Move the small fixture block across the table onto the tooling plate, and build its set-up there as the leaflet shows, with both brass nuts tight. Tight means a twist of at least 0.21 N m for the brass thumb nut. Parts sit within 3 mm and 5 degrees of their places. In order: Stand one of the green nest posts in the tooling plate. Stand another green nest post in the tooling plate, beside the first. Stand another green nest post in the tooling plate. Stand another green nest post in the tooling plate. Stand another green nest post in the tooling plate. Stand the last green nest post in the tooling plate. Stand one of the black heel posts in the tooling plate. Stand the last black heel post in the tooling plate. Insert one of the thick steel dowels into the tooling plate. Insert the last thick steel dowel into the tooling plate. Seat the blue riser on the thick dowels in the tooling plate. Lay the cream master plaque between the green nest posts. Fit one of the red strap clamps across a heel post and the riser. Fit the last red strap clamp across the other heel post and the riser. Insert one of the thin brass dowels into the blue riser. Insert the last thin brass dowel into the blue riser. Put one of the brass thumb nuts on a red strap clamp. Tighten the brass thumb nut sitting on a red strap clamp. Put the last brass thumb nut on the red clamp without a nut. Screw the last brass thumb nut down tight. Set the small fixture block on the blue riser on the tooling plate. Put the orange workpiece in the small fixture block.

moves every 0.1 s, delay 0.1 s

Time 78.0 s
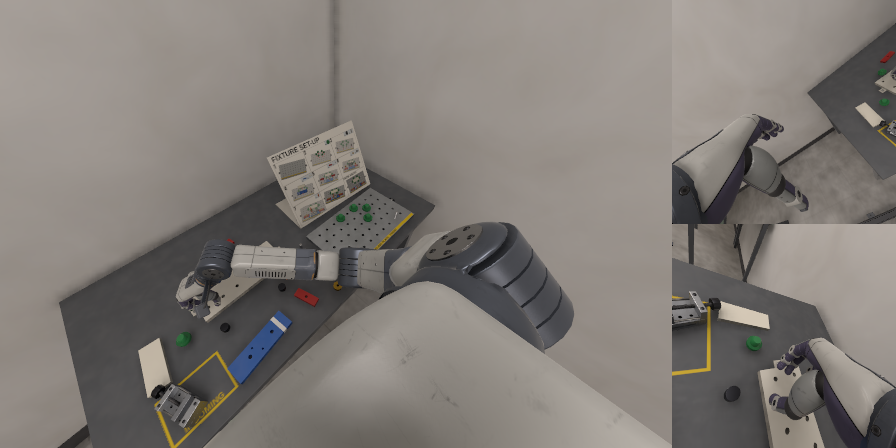C551 R405658307500600500401500487038t515520624i524573626m506573625r490540566l478539559e509622319 L358560192500600500571500430096t515512623i521394624m504394625r487393622l472396602e406573130 E455550

R464507463500491500500
R470513469500492500500
R483518482
R493519493499498501500
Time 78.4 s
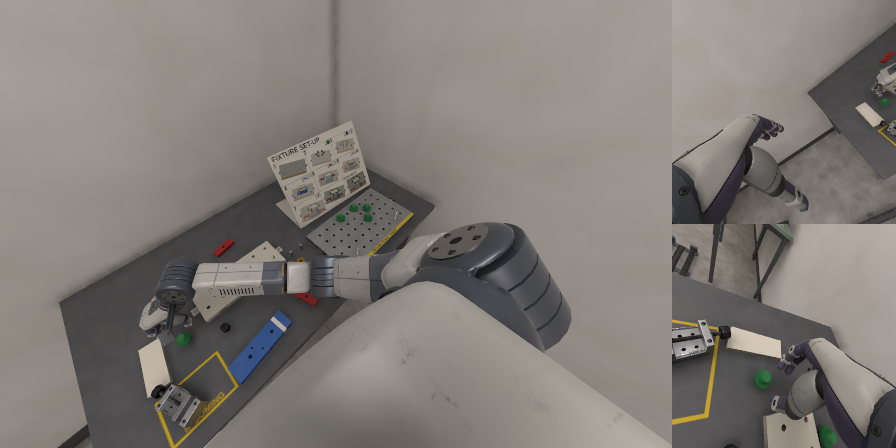C551 R392660294501600501403501476038t515520624i524573626m506573625r490540566l478539559e494619311 L358560192500600500571500430096t515512623i521394624m504394625r487393622l472396602e406573130 E455550

R500513500
hold
hold
R500501500
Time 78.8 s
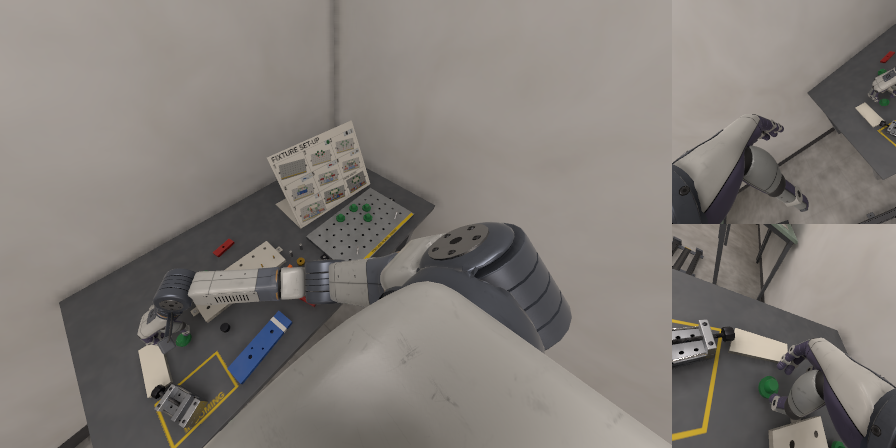C551 R389665291500600500404500472038t515520624i524573626m506573625r490540566l478539559e492619309 L358560192500600500571500429096t515512623i521394624m504394625r487393622l472396602e406573130 E455550

hold
hold
hold
R501506500
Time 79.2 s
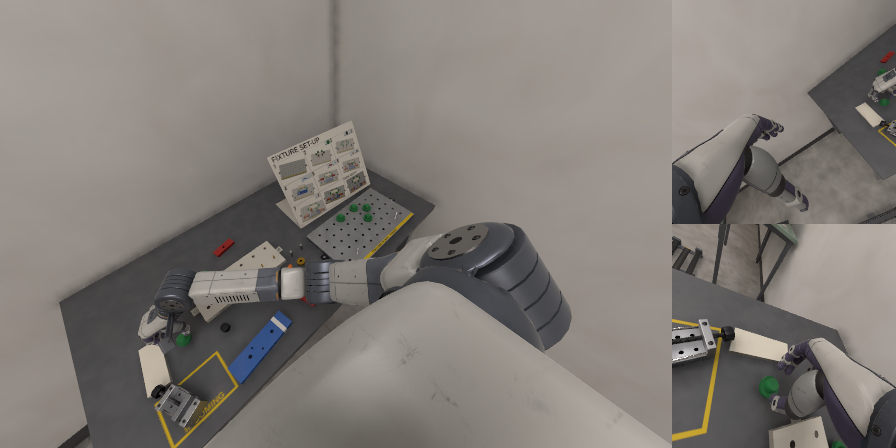C551 R389666291500600500404500473038t515520624i524573626m506573625r490540566l478539559e493619309 L358560192500600500571500430096t515512623i521394624m504394625r487393622l472396602e406573130 E455550

R501513500
R501518500
R500516500e500499501
R500510500e500498503
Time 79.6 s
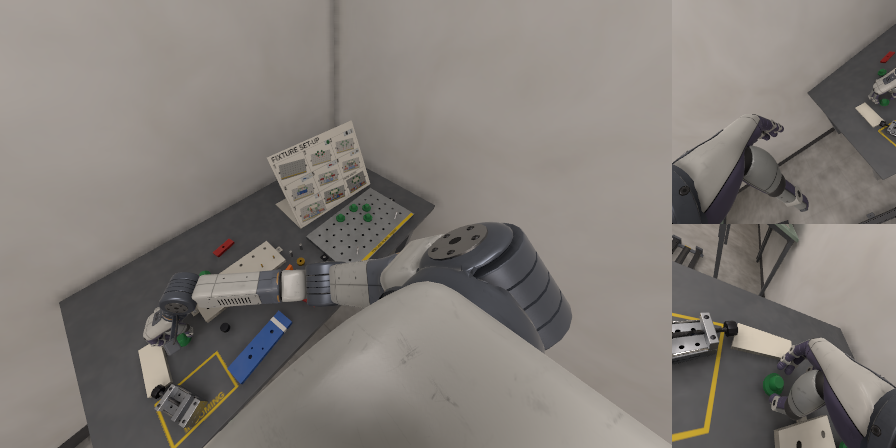C551 R389671291501600500404500473038t515520624i524573626m506573625r490540566l478539559e493620308 L358560192500600500571500430096t515512623i521394624m504394625r487393622l472396602e406573130 E455550

R500503501501500500500
hold
Rt500505500i500493500m500495500
hold
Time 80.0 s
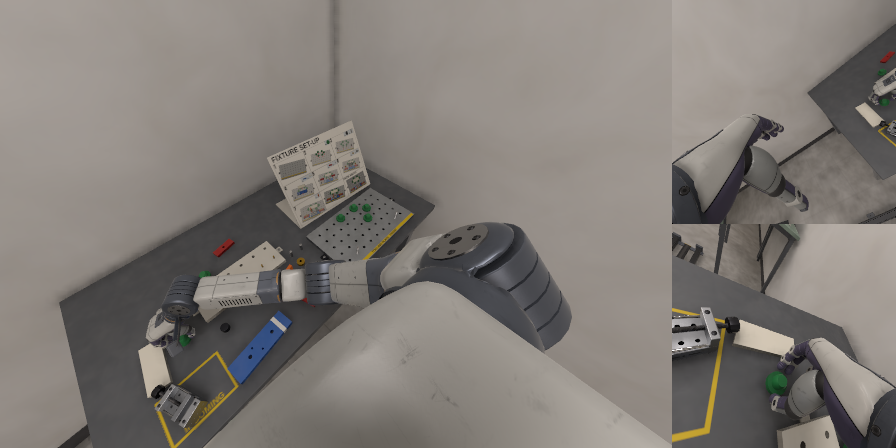C551 R389672291501600500404501472038t515520624i524573626m506573625r490540566l478539559e493620309 L358560192500600500571500430096t515512623i521394624m504394625r487393622l472396602e406573130 E455550

Ri500493499m500495500
Rt500504500i500493499m500495500
Rt500504500i500494500m500495500
Rt500504500m500495500
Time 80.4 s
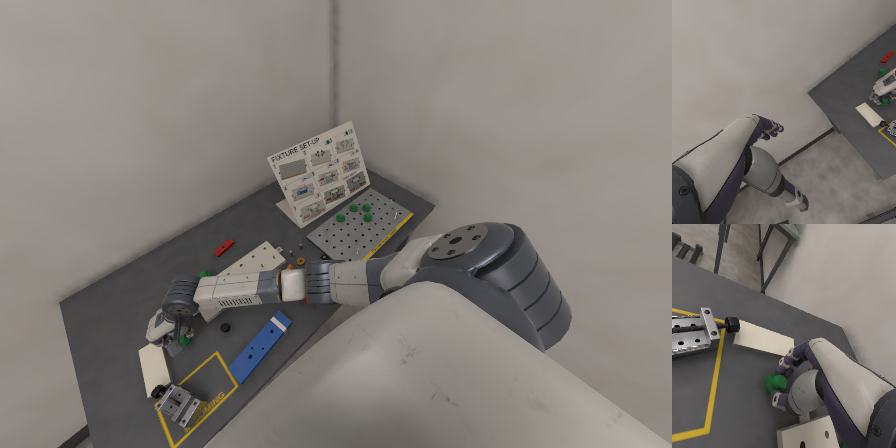C551 R389672291501600501404501473023t515526624i524563625m506566626r490540566l478539559e493620309 L358560192500600500571500430096t515512623i521394624m504394625r487393622l472396602e406573130 E455550

Rt500499500i500495500m500499500
Rt500503499i499498499m500499499
R500501500t501508498i499496498m500498498r500500498l501501499
Rt501513497i499496498m500495498r500500497l501501497
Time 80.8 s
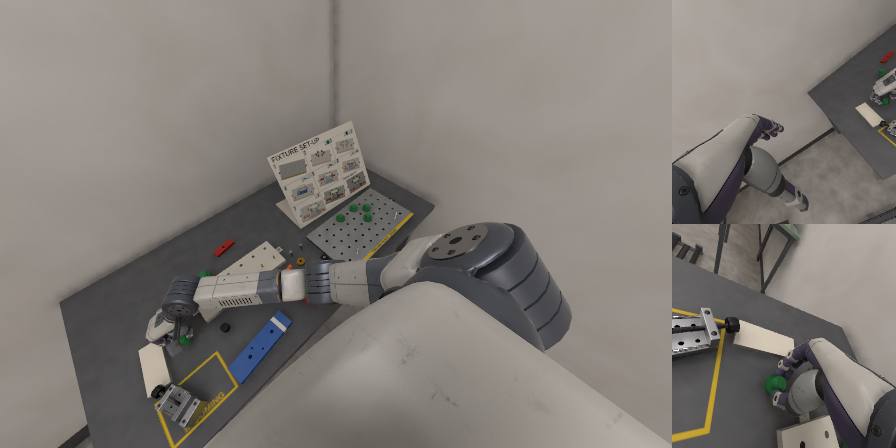C551 R389672291500600501404501473020t515527624i524561626m506563625r490540566l478539559e493620309 L358560192500600500571500430096t515512623i521394624m504394625r487393622l472396602e406573130 E455550

hold
Ri499493498r500500497l500500497
Rm499496499r500500497
Rr500500497l500500498
